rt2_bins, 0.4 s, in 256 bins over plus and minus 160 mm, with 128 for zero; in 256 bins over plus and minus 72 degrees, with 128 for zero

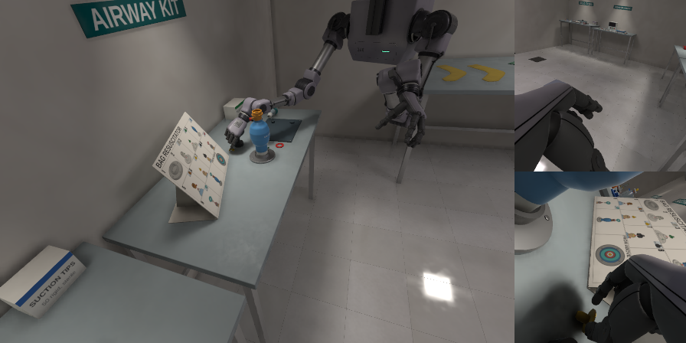R 730 -336 38, 35 -35 -87, 86 49 14, 12, tips 15 28 125, 22 66 126, 5 44 75, -11 40 66, -27 37 59. L 518 341 243, 64 -19 -74, -28 -96 0, 96, tips 15 12 123, 26 -105 124, 5 -106 125, -16 -106 122, -40 -102 103. Base. Camera 1248 622 654, -45 -66 -60, -77 63 -12

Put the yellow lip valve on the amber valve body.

0 130 126 111 128 128 127 223 128 128 128 128 128 128 128 128 128 128 128 128 128 128 128 128 128 128 128 128 128 0 128 128 128 128 128 128 128 128 128 128 128 128 128 128 128 128 128 128
